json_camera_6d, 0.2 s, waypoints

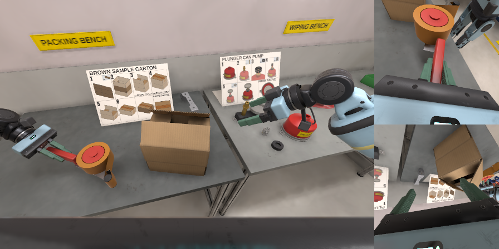R 209 -41 496, -59 23 78, -55 59 -59, 110. L -460 117 543, 75 60 29, -28 69 -67, 22. Base. Head 0 45. Camera 596, 0 -71 -71
{"right": {"position": [0.209, -0.041, 0.496], "rotation": [0.591, 0.775, 0.224, -0.550, 0.590, -0.591], "gripper": 0.110}, "left": {"position": [-0.460, 0.117, 0.543], "rotation": [0.599, -0.417, -0.684, -0.285, 0.687, -0.669], "gripper": 0.022}, "base": [0.000, 0.000, 0.000], "head": [0.000, 0.786]}

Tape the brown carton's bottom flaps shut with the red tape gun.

{"right": {"position": [0.210, -0.041, 0.497], "rotation": [0.591, 0.775, 0.223, -0.550, 0.590, -0.591], "gripper": 0.110}, "left": {"position": [-0.454, 0.076, 0.510], "rotation": [0.584, -0.396, -0.709, -0.293, 0.711, -0.639], "gripper": 0.000}, "base": [0.000, 0.000, 0.000], "head": [0.000, 0.784]}
